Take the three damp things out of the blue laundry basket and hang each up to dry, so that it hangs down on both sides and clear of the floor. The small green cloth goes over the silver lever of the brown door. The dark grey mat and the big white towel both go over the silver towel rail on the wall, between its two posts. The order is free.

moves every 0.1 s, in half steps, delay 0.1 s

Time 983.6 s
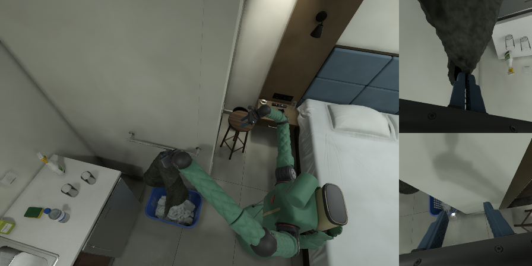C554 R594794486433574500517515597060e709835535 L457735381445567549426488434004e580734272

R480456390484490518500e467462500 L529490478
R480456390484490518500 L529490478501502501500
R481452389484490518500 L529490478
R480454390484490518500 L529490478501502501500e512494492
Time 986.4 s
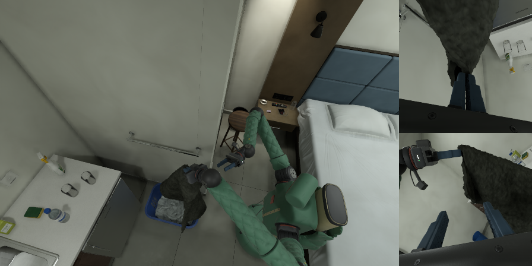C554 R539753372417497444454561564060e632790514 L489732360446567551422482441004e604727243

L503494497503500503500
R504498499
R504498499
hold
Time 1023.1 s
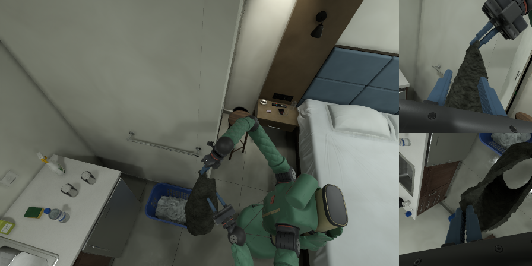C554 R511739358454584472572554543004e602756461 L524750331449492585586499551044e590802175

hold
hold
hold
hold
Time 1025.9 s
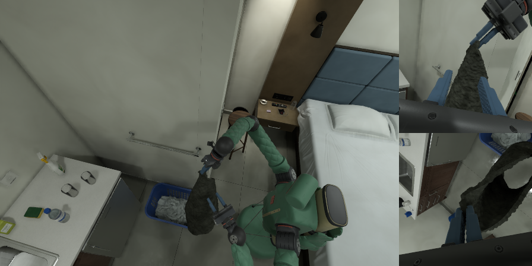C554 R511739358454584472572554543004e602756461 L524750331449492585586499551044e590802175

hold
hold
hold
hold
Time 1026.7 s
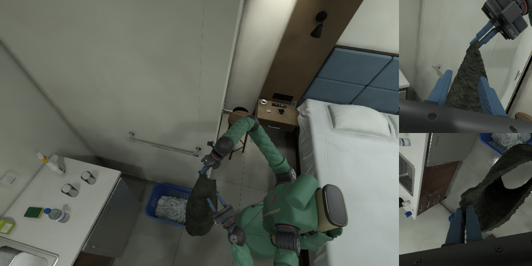C554 R511739358454584472572554543004e602756461 L524750331449492585586499551044e590802175

hold
hold
hold
L503496506499500501524
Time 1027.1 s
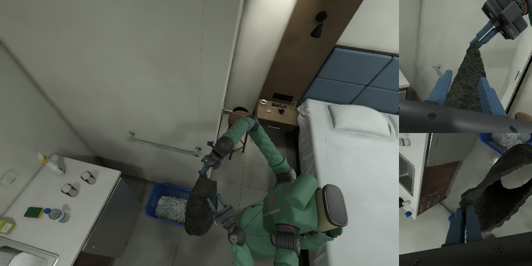C554 R511739358454584472572554543004e602756461 L524750331449492585586499551044e590802175

L499492520493498498500
L494488541486496491500e482450533
L489484562479494486500e475424553
L485482572476494486500e469418564
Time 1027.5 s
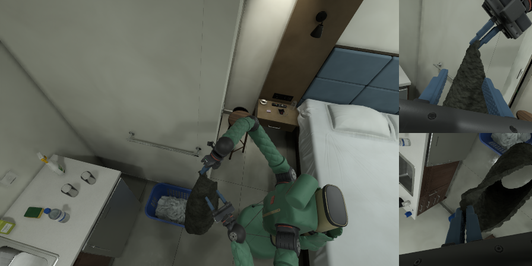C554 R511739358454584472573553543004e602756461 L523749336447499585585499553068e587792181

L482486569479494489500
L481490553488496492500
L481494542
L480496537
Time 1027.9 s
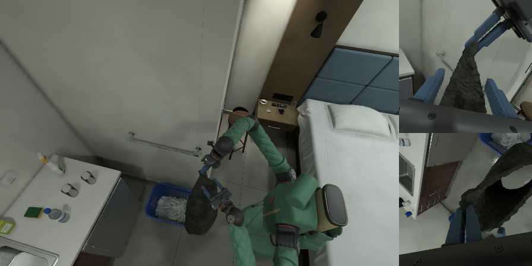C554 R511739359454584472572554543004e602756461 L518746350445514582583500556068e582780192

L479498539
L479498542e475480537
L480498540
L482498539
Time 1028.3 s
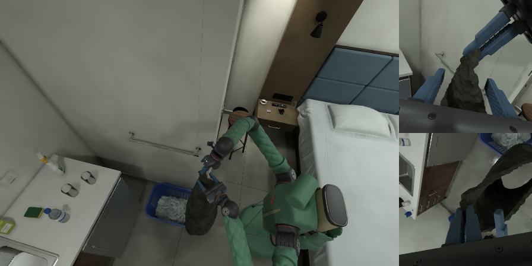C554 R511739358454584472573554543004e602756461 L513747358445514582583500556068e578776199

L482498530
L488498525
L494498514
hold
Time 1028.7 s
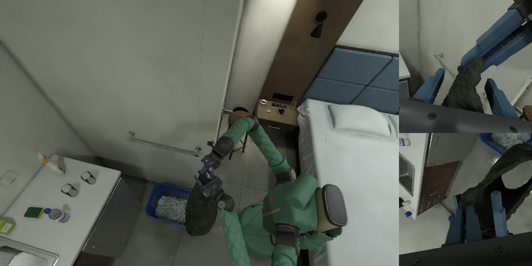C554 R511739358454584472572554543004e602756461 L509747364445514582583500556068e575774203

hold
hold
hold
hold
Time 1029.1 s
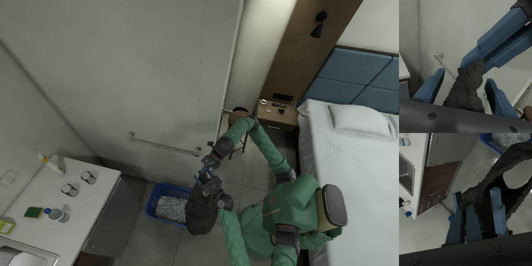C554 R511739358454584472572554543004e602756461 L509747364445514582583500556068e575774203

hold
hold
hold
hold
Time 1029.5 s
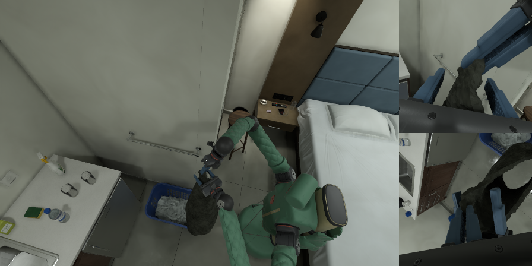C554 R511739358454584472572554543004e602756461 L509747364445514582583500556068e575774203

hold
hold
hold
hold
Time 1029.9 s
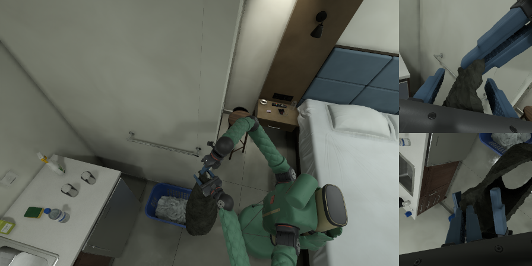C554 R511739358454584472572554543004e602756461 L509747364445514582583500556068e575774203

hold
hold
hold
hold
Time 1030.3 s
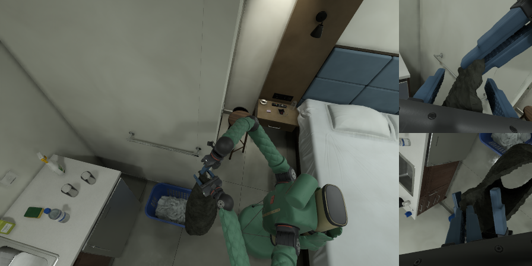C554 R511739358454584472572554543004e602756461 L509747364445514582583500556068e575774203

hold
hold
hold
hold
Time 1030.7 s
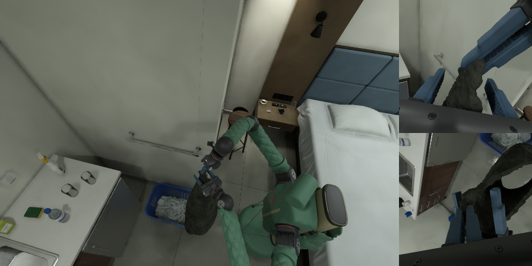C554 R511739358454584472572554543004e602756461 L509747364445514582583500556068e575774203

hold
hold
hold
hold
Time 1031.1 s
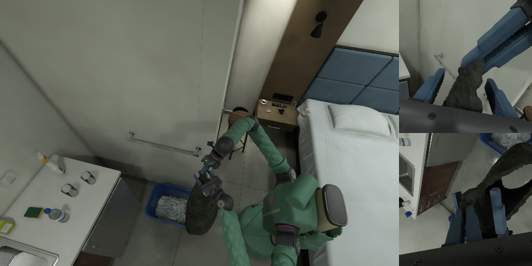C554 R511739358454584472572554543004e602756461 L509747364445514582583500556068e575774203

hold
hold
hold
hold
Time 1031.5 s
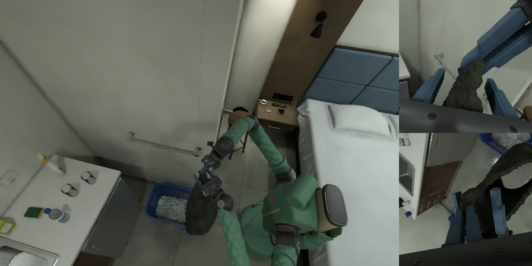C554 R511739358454584472572554543004e602756461 L509747364445514582583500556068e575774203

hold
hold
hold
hold
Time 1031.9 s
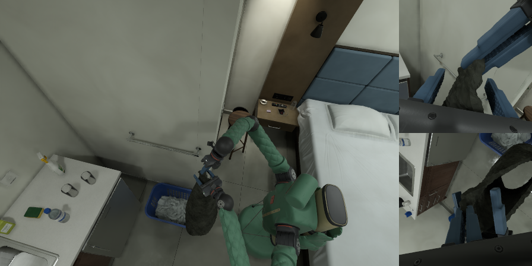C554 R511739358454584472572554543004e602756461 L509747364445514582583500556068e575774203

hold
hold
hold
hold
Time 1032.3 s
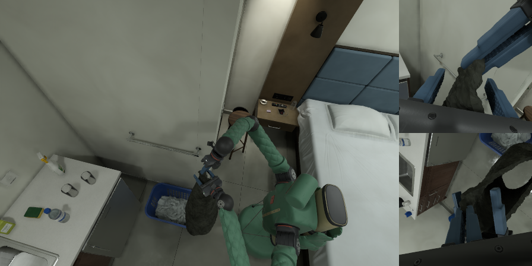C554 R511739358454584472572554543004e602756461 L509747364445514582583500556068e575774203

hold
hold
hold
hold
hold
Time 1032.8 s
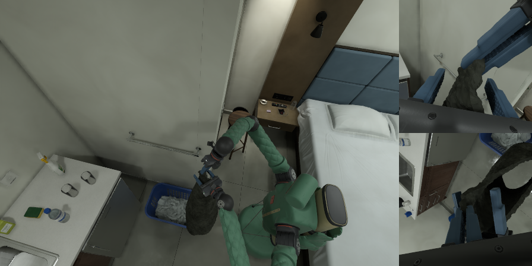C554 R511739358454584472572554543004e602756461 L509747364445514582583500556068e575774203

hold
hold
hold
hold
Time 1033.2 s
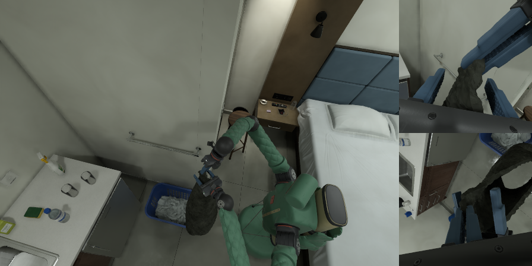C554 R511739358454584472572554543004e602756461 L509747364445514582583500556068e575774203

hold
hold
hold
hold
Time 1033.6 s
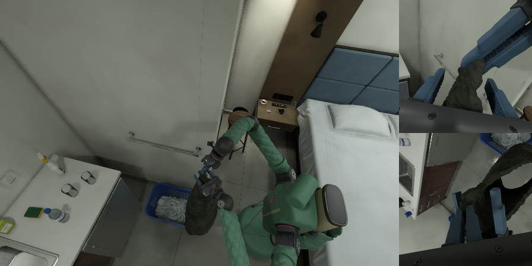C554 R511739358454584472572554543004e602756461 L509747364445514582583500556068e575774203

hold
hold
hold
L504496502500500500460
L504496502500500500460
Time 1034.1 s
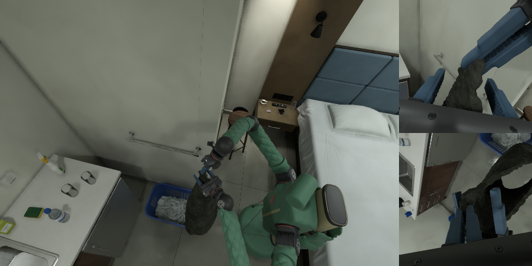C554 R511739358454584472572554543004e602756461 L509747364445514582583500556068e575774203

L504498502499500501460
L504498502499500501460
L503496503500500500490
L504496504500500500490
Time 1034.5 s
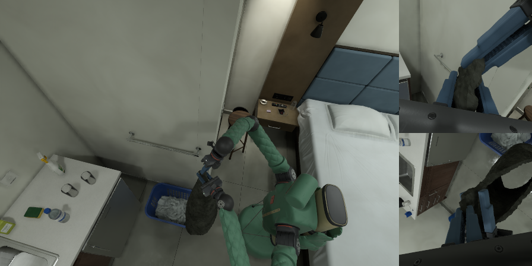C554 R511739358454584472573554543005e602756461 L509747364445514582583500556019e575774203

L506498503500500500490
L506496503500500500490
L503496503500500500492
L504496504500500500495
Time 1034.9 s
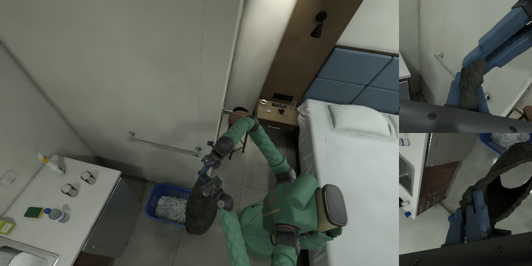C554 R512739359455585473573553544005e602756461 L508747364445514582583500556008e574774203

hold
hold
hold
hold
